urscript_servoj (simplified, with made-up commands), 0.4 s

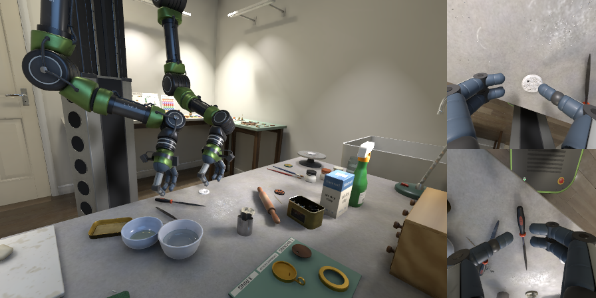R joints -36 -18 90 -35 -93 -57, 281 -151 35, 0 0 -100, -14 99 0, 24, tips 0 -21 129, 12 20 131, -12 20 131. L joints -27 2 71 42 -69 89, 391 -11 34, 0 0 -100, -23 -97 0, 49, tips 0 33 129, 12 -32 131, -12 -32 131. Torso joints 775. Base. Camera 642 -701 360, -28 93 -25, 95 30 5
right: servoj([-0.6337, -0.3116, 1.5729, -0.6026, -1.6262, -0.9912])
right: rq_move(207)
right: set_thumb([0.000, -0.021, 0.129])
right: set_index([0.012, 0.020, 0.131])
right: set_middle([-0.012, 0.020, 0.131])
left: servoj([-0.4648, 0.0290, 1.2464, 0.7328, -1.1964, 1.5506])
left: rq_move(157)
left: set_thumb([0.000, 0.033, 0.129])
left: set_index([0.012, -0.032, 0.131])
left: set_middle([-0.012, -0.032, 0.131])
set_torso([0.775])
set_base([0.000, 0.000, 0.0000])

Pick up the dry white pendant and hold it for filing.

right: servoj([-0.6327, -0.3106, 1.5717, -0.6029, -1.6257, -0.9922])
right: rq_move(206)
left: servoj([-0.5347, -0.0043, 1.2817, 0.7318, -1.1595, 1.5998])
left: set_thumb([0.000, 0.034, 0.129])
